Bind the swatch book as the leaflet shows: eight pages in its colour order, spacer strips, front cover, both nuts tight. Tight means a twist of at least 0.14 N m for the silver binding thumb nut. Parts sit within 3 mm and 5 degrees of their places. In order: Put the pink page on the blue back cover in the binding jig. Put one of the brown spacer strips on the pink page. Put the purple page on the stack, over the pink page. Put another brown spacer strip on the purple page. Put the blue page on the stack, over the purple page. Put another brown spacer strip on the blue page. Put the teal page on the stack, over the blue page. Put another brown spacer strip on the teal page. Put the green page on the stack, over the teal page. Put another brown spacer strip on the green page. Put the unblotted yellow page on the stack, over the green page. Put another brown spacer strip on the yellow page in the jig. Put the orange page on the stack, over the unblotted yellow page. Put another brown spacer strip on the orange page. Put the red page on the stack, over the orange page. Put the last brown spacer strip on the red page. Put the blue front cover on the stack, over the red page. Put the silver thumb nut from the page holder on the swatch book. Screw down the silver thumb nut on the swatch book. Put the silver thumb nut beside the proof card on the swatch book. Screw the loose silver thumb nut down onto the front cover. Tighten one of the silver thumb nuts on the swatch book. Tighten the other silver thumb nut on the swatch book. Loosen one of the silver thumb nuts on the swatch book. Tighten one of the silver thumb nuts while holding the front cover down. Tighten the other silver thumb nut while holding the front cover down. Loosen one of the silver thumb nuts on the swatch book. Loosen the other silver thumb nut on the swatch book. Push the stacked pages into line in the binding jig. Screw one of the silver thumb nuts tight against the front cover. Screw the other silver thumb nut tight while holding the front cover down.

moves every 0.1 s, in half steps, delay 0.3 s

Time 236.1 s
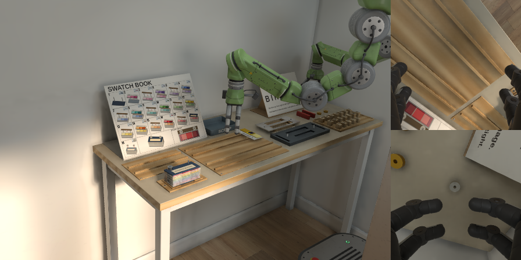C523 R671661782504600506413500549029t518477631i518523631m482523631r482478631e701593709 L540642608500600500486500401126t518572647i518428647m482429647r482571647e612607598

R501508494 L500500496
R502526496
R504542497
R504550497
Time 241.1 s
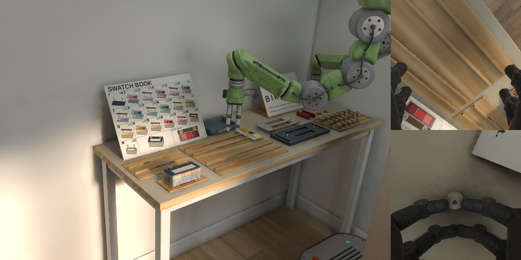C523 R672676783503600506413500549013t518485631i518514631m482507630r482495631e701592711 L540642609500600500486500401126t518572647i518428647m482429647r482571647e612607598

R517448439498442499500
R519474431499434497500
R520486427499430497500
R519490426496428498500
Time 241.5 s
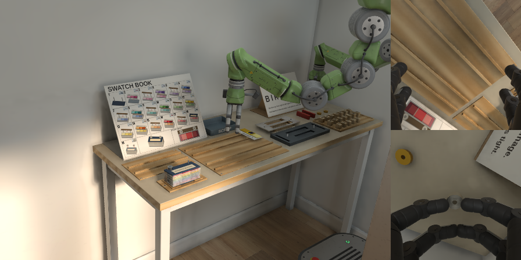C523 R673660778502600508406499534012t518485631i518514631m482507630r482495631e704600703 L541642609500600500486500401126t518572647i518428647m482429647r482571647e612607598

R514490431496426498500
R508492434498428499500
R499494438498428499500
R488494442499428497500
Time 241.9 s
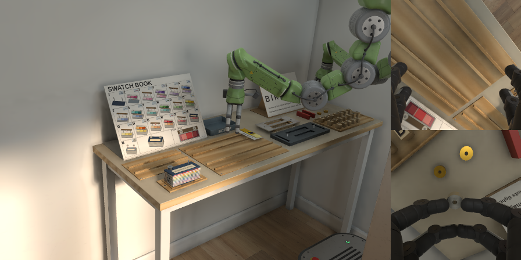C523 R677656763498600508401500484012t518485631i518514631m482507630r482495631e710608689 L541642609500600500486500401126t518572647i518428647m482429647r482571647e612607598

R476494447498428499500
R470498450498428499500
R466498453498428499500
R465498454498430499500
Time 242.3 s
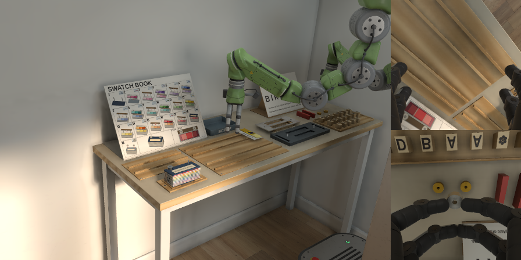C523 R676654749495600507424501435012t518485631i518514631m482507630r482495631e713611679 L541642609500600500486500401126t518572647i518428647m482429647r482571647e612607598

R465498454498430499500
R464496452500428500500
R464496452499428502500
R463496454499430502500
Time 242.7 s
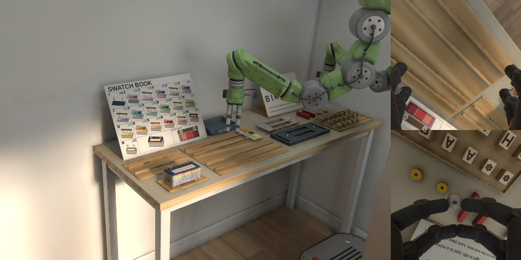C523 R669653739494600503469501405012t518485631i518514631m482507630r482495631e713610674 L540642609500600500486500401126t518572647i518428647m482429647r482571647e612607598

R463498454500430500500
R465498454500430500500
R466496453498430499500
R463496454498430499500
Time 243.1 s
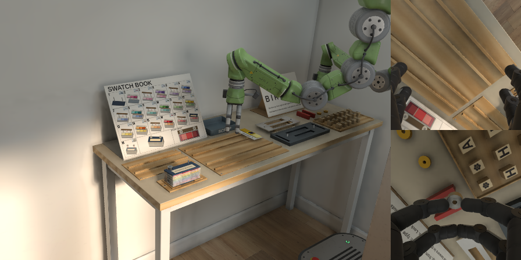C523 R660653729493600499522501402012t518485631i518514631m482507630r482495631e712609671 L540642609500600500486500401126t518572647i518428647m482429647r482571647e612607598

R465496454499430502500
R465496454499428502500
R466496453500428500500
R464496452500430500500
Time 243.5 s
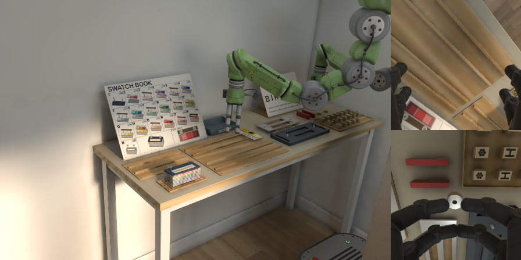C523 R652653718496600496569500427012t518485631i518514631m482507630r482495631e709607668 L540642609500600500486500401126t518572647i518428647m482429647r482571647e612607598

R463496454499430502500
R465496454499430502500
R465496454500430500500
R464496452500430500500
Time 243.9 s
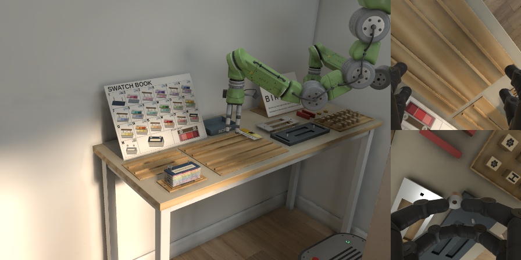C523 R644652708499600494596500473012t518485631i518514631m482507630r482495631e706604666 L540642609500600500486500401126t518572647i518428647m482429647r482571647e612607598

R464496452499430502500
R465496454497430501500
R463496454500430500500
R464496452500430500500
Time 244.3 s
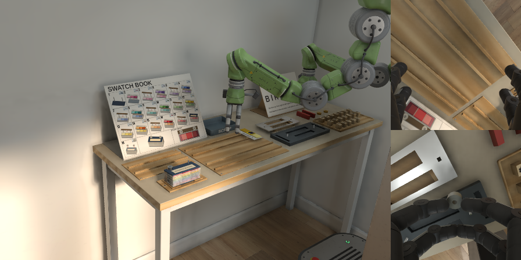C523 R636651698502600494596499526012t518485631i518514631m482507630r482495631e701601665 L540642609500600500486500401126t518572647i518428647m482429647r482571647e612607598

R466496453499430502500i500492496
R465496454499430502500
R466496453500430500500
R467496455500432500500
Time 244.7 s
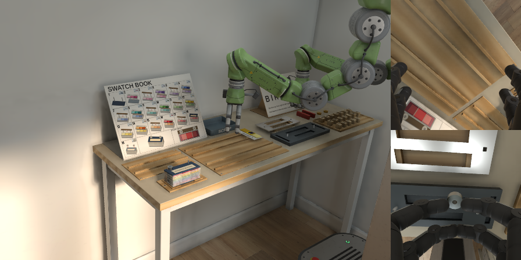C523 R627651688506600496569499572012t518485631i518514631m482507630r482495631e695598662 L540642609500600500486500401126t518572647i518428647m482429647r482571647e612607598

R471496460499440502500
R477498467499452502500
R485506476499468502500
R493514487499482502500
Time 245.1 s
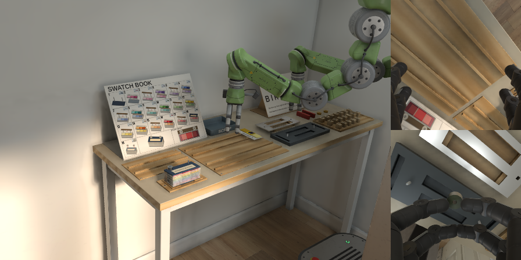C523 R619651678508600499523499597012t518485631i518514631m482507630r482495631e690594659 L540642609500600500486500401126t518572647i518428647m482429647r482571647e612607598

R500510496
R503502499500498500500
hold
hold
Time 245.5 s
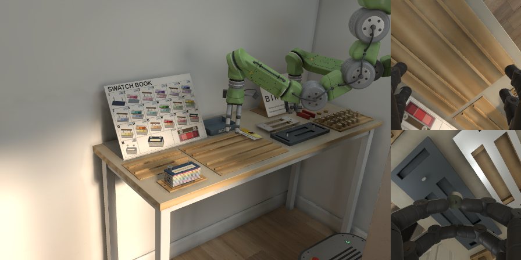C523 R615652672507600501497499600012t518485631i518514631m482507630r482495631e687593657 L540642609500600500486500401126t518572647i518428647m482429647r482571647e612607598

hold
B500502500
B499507500
B498512500
B497518500
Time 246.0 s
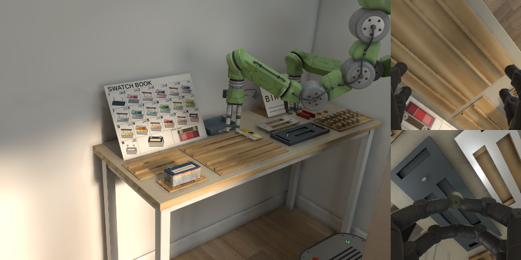C523 R615653672507600501496499600012t518485631i518514631m482507630r482495631e687593657 L540642609500600500486500401126t518572647i518428647m482429647r482571647e612607598

B497523500
B496527500
B495531500
B494536499
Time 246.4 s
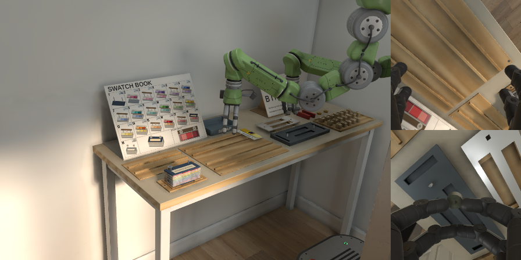C523 R611652668507600501496500600012t518485631i518514631m482507630r482495631e683593654 L536642605500600500486500401126t518572647i518428647m482429647r482571647e608607594

B494540499
B493544500
B493547501
B492550500
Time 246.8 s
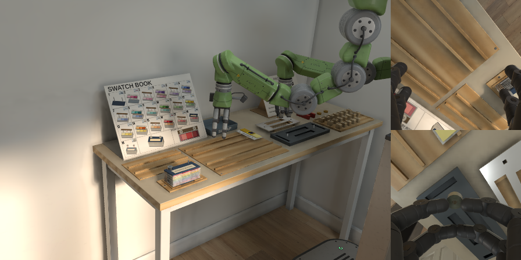C523 R601653658507600501496499600012t518485631i518514631m482507630r482495631e673593645 L526642595500600500485500401126t518572647i518428647m482429647r482571647e599607585

B492553500
B491555500
B491557500
B491559499
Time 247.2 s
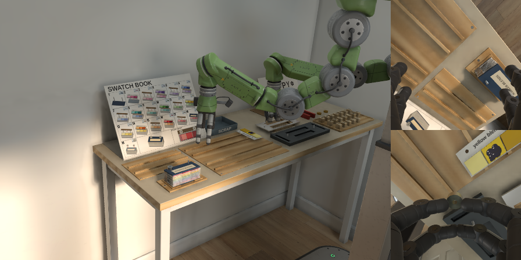C523 R585653643507600501496499600012t518485631i518514631m482507630r482495631e659593630 L510642580500600500485500401126t518572647i518428647m482429647r482571647e584607571

B491560500
B490560500
B490560500
B491560500
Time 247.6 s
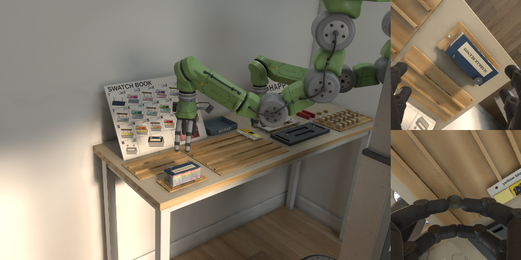C523 R567652625507600501496499600012t518485631i518514631m482507630r482495631e641593613 L492642562500600500485500401126t518572647i518428647m482429647r482571647e566607553

B491560500
R502500501 B491558500
B491557500
B491555500
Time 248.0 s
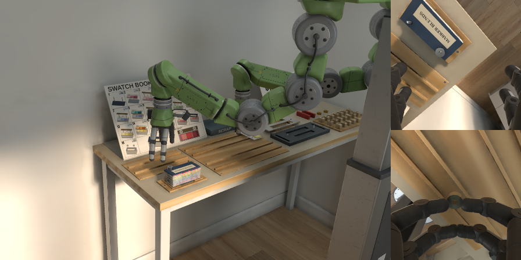C523 R548652607507600501496499600012t518485631i518514631m482507630r482495631e622593594 L473642543500600500485500401126t518572647i518428647m482429647r482571647e547607535

B492552499
B493549500
B493547500
B493543500
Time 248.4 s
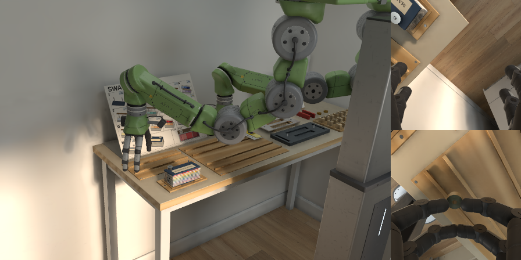C523 R530653589507600501496499600012t518485631i518514631m482507630r482495631e603593577 L455642526500600500485500401126t518572647i518428647m482429647r482571647e529607517

B494539500
B494535500
B495531500
B496526500
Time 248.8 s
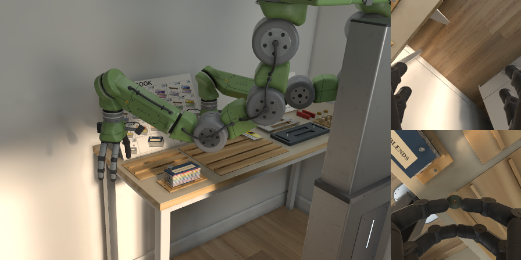C523 R515653576507600501496499600012t518485631i518514631m482507630r482495631e589593562 L440642512500600500485500401126t518572647i518428647m482429647r482571647e514607503

B497521500
B497516500
B498511500
B499506500
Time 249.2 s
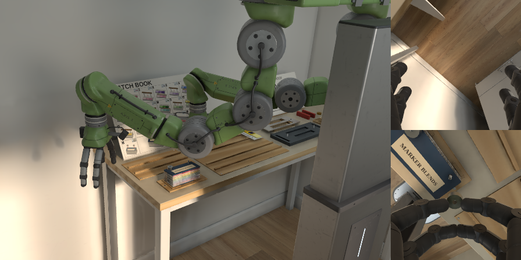C523 R506653566507600501496499600012t518485631i518514631m482507630r482495631e579593552 L431642503500600500485500401126t518572647i518428647m482429647r482571647e504607493

hold
hold
hold
hold
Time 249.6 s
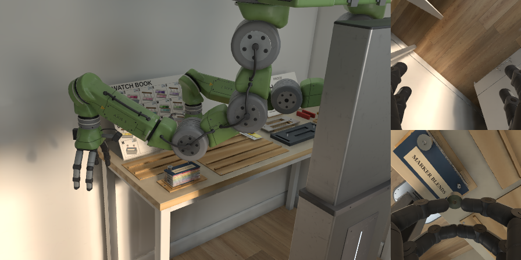C523 R503653564507600501496499600012t518485631i518514631m482507630r482495631e575593549 L428642500500600500485500401126t518572647i518428647m482429647r482571647e500607489

hold
R500508500
R502518505
R503528508
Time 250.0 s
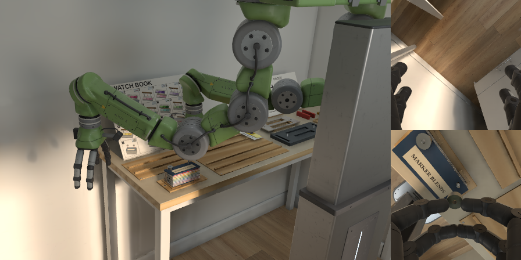C523 R503653564507600501496499600012t518485631i518514631m482507630r482495631e575593549 L429642501500600500485500401126t518572647i518428647m482429647r482571647e500607489

R503532508
R503528504
R502520501499500502500
R501510498
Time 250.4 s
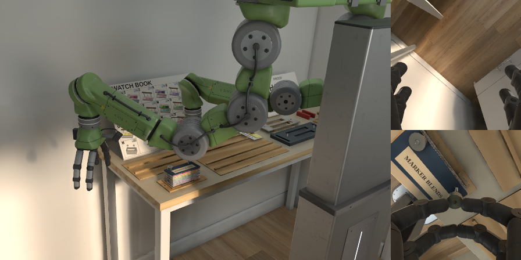C523 R503658565508600501496499600012t518485631i518514631m482507630r482495631e574595549 L428642500500600500485500401126t518572647i518428647m482429647r482571647e500607489

hold
hold
hold
hold
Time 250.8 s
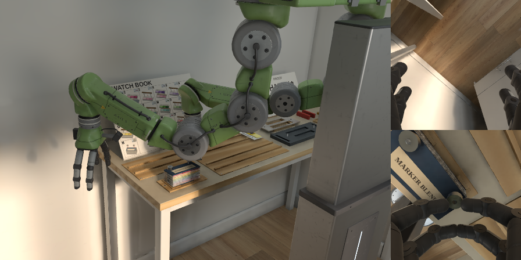C523 R503661565507600500496500600012t518485631i518513631m482507630r482495631e574596549 L428642500500600500485500401126t518572647i518428647m482429647r482571647e500607489

R503500499
R503502499
R503506499
R503506499
R503506499
hold
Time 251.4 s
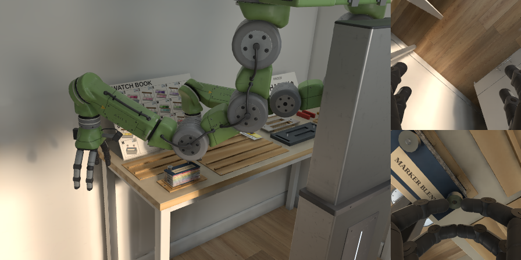C523 R503662565507600500496500600012t518485631i518513631m482507630r482495631e574597549 L428642500500600500485500401126t518572647i518428647m482429647r482571647e500607489

hold
hold
hold
R503500499
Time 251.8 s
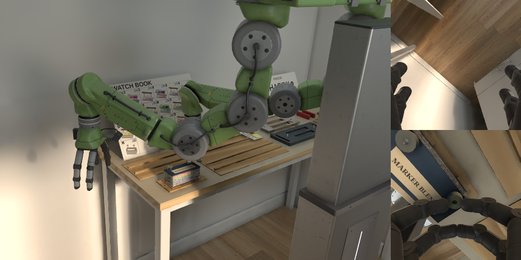C523 R503663565507600500496500600012t518485631i518514631m482507630r482495631e574597549 L428642500500600500485500401126t518572647i518428647m482429647r482571647e500607489

R503502499i500491495m500493496r500507495
R503506499500502500500
R502504496500514500500
R503502495500530500500
R502502492500550500500
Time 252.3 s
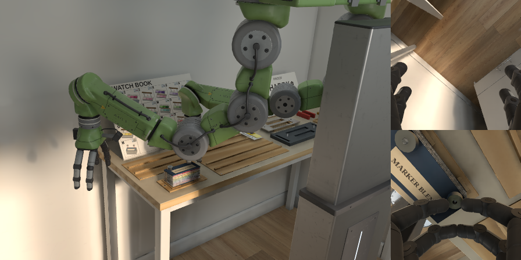C523 R503664565507600500496500600012t518485631i518514631m482507630r482495630e574597549 L428642500500600500485500401126t518572647i518428647m482429647r482571647e500607489

R499502488500568500500
R498502487500586500500
R494502486500600500500
R491502486500606500500
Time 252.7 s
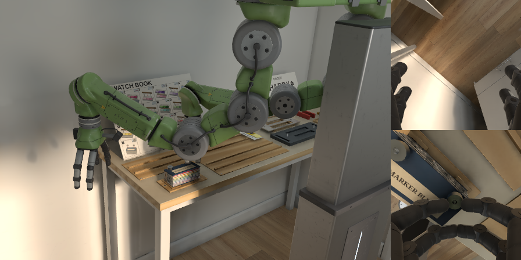C523 R503664564507600499518500598012t518485631i518514631m482507630r482495630e574598549 L429642500500600500485500401126t518572647i518428647m482429647r482571647e500607489

R489502490500608500500
R486502493500608500500
R487502495500608500500
R487502500499608502500
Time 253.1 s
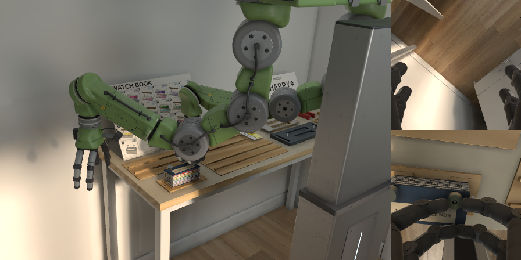C523 R501664561504600495577500563013t518485631i518514631m482507630r482495630e574601549 L429642500500600500485500401126t518572647i518428647m482429647r482571647e500607489

R486502502499608502500
R487502507498610499500
R488502510498610499500
R492502511500608500500
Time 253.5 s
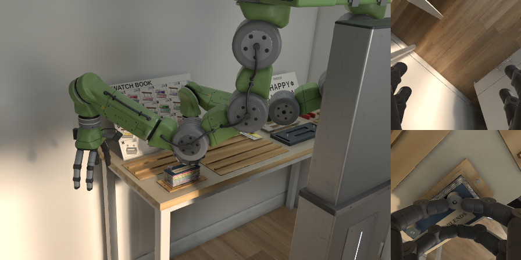C523 R497664560499600494599500488013t518485631i518514630m482507630r482495630e574604549 L428642500500600500485500401126t518572647i518428647m482429647r482571647e500607489

R495502513502608501500
R498502517500608500500
R501502516499608502500
R505502516499608502500
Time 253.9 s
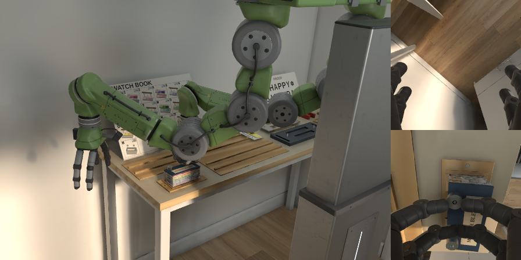C523 R494664562495600496560500420013t518485631i518514630m482507630r482495630e573606549 L428642500500600500485500401126t518572647i518428647m482429647r482571647e500607489

R508502515500608500500
R510502515500610500500
R513502514500610500500
R517502511500608500500
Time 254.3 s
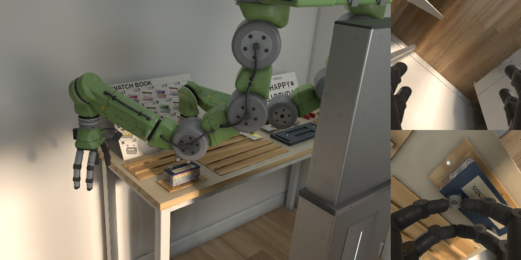C523 R493664566493600501484500401013t518485631i518513630m482507630r482495630e573607550 L428642500500600500485500401126t518572647i518428647m482429647r482571647e500607489

R519502508500608500500
R520502504500610500500
R520502501500606500500
R519502499500592500500
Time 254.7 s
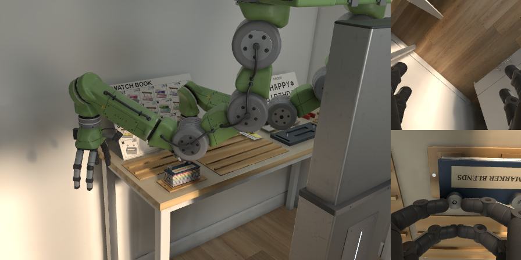C523 R495664569496600506417500444013t518485631i518513630m482507630r482495630e573608550 L428642501500600500485500401126t518572647i518428647m482429647r482571647e500607489

R516502495500578500500t500504498i500493497m500495497r500506497
R514502496500560500500t500501499i500498499m500498499r500502499
R510502494500542500500t500499500i500501500m500501500r500499500
R506502497501522498500t500498500m500501500
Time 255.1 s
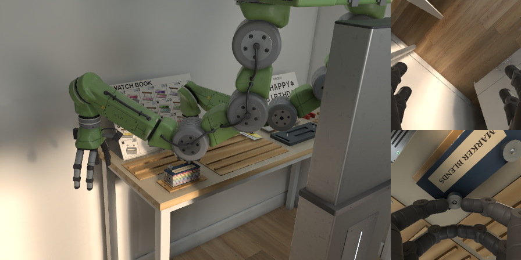C523 R498664570501600507401500516013t518485631i518514630m482507630r482495630e573609550 L429642501500600500485500401126t518572647i518428647m482429647r482571647e500607489

Rt500497500i500502500m500502499r500498499
Rt500497500i500503500m500502499r500498499
Rt500497500i500504501m500503500r500497500
R503498499t500499500i500504500
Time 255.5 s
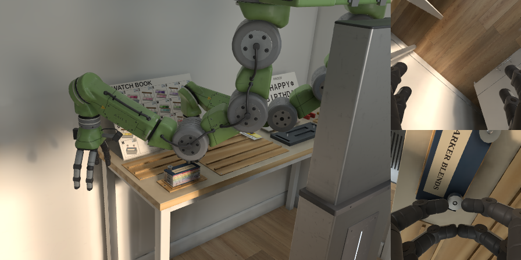C523 R500664569503600506412500547014t518484630i518514630m482508630r482494631e573609550 L428642500500600500485500401126t518572647i518428647m482429647r482571647e500607489

R503494499501496503500t500501500i500501500m500505500r500495500
R500488500499482502500t500502500i500499500m500505500r500493500
R497488501500466500500t500502500i500498500
R495494502500448500500t500502500
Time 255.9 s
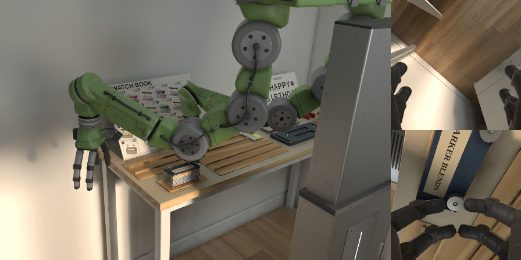C523 R500665569504600506412501547021t518481630i518518630m482511630r482492630e573609550 L428642500500600500485500401126t518572647i518428647m482429647r482571647e500607489

R493498501500432500500t500500501i500500501m500502500r500497500
R490498502500414500500
R488498498500404500500t500499500
R488498496500400500500m500501501
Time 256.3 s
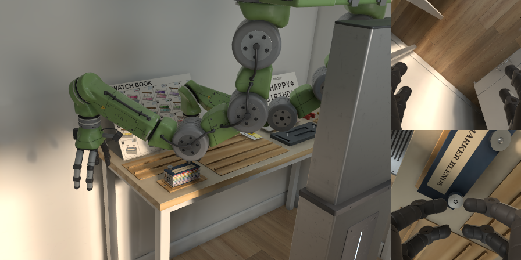C523 R499663569502600507403500524018t518483630i518517630m482515630r482485630e573609550 L428642500500600500485500401126t518572647i518428647m482429647r482571647e500607489

R489498492500398500500
R492500489500398500500
R493498487499398502500i500500499
R494496486499398502500
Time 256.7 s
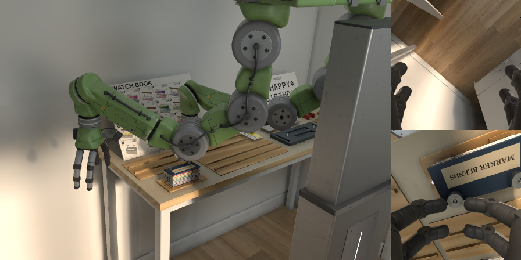C523 R496663569497600506410500457019t518483631i518517631m482517630r482483630e573608550 L428642500500600500485500401126t518572647i518428647m482429647r482571647e500607489

R498498486500400500500
R501500485500400500500
R504500484500398500500
R506498485500398500500
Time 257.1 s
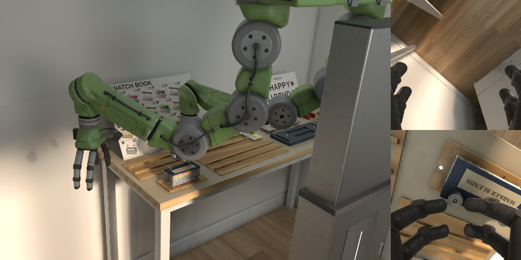C523 R493663567494600502466500406019t518482631i518517631m482517631r482483630e573607550 L428642500500600500485500401126t518572647i518428647m482429647r482571647e500607489

R510498485499398502500
R512498486499398502500
R515498490500398500500
R515498492500398500500e498482499 Le497502501
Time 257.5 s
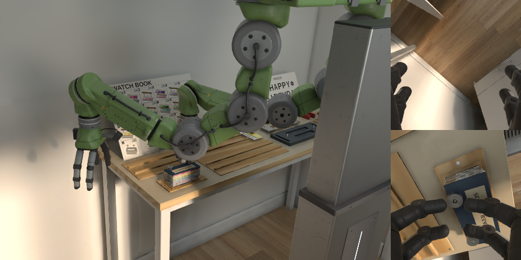C523 R494663563494600497540500408019t518482631i518517630m482517631r482483630e573606550 L428642500500600500485500401126t518572647i518428647m482429647r482571647e500607489

R516500495500400500500
R517500498500400500500
R518498500500398500500
R519498503500398500500
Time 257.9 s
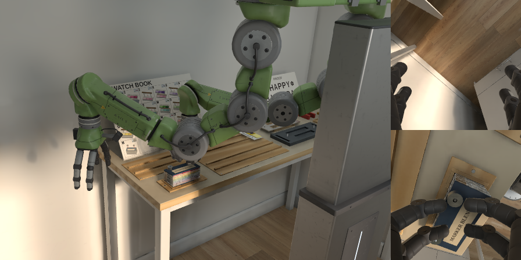C523 R496663561498600493593500462019t518482631i518517630m482517631r482483630e573604549 L429642501500600500485500401126t518572647i518428647m482429647r482571647e500607489

R518498505500398500500
R516498508500398500500
R514500512500398500500
R511506513500398500500
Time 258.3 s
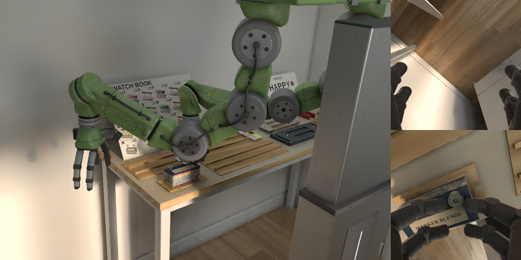C523 R500663561503600494593500537019t518482631i518517630m482517631r482483630e574601549 L428642500500600500485500401126t518572647i518428647m482429647r482571647e500607489

R507510513500404500500
R505510512500418500500
R504504509500434500500t500505500i500496500m500495500r500504500
R503500506500450500500i500495500
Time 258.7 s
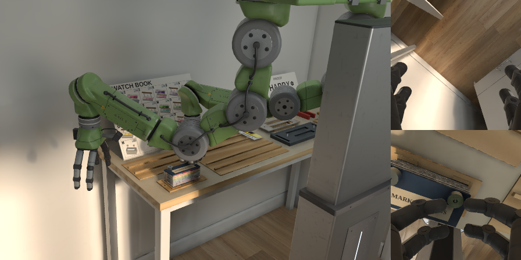C523 R502663563507600497541500591019t518482631i518517630m482517631r482483630e574599549 L428642500500600500485500401126t518572647i518428647m482429647r482571647e500607489

R503500504500468500500t500505500i500500501m500495500r500504500
R504500502500486500500t500499500i500501500m500495500r500505501
R504500502500496500500m500495500
Rm500495499r500505500
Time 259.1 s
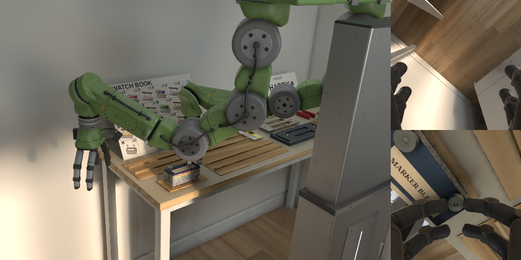C523 R503665565507600501490500600015t518485631i518516631m482514631r482486630e574597549 L428642500500600500485500401126t518572647i518428647m482429647r482571647e500607489

R503500499m500495500r500506500
Rm500495500r500506500
Rt500504499i500495498m500497498r500503498
R502498496500512500500t500507496i500490495m500493494r500507494
